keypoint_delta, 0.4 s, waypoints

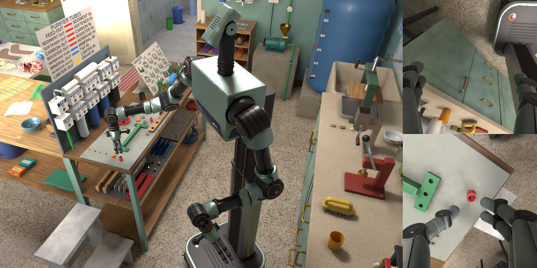R -485 1195 1374, 1 100 -1, 25 -1 -97, 30, tips 0 -24 145, 12 23 146, -12 23 146. L 71 1216 762, 40 92 1, -38 16 91, 126, tips 0 75 145, 12 -74 147, -12 -74 147. Base. Camera 1293, -1 62 78, 100 1 0

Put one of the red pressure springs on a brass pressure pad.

R500556498499500497496501506t500500500i500499500m500501500 L500500500500500500500500500 B500500500
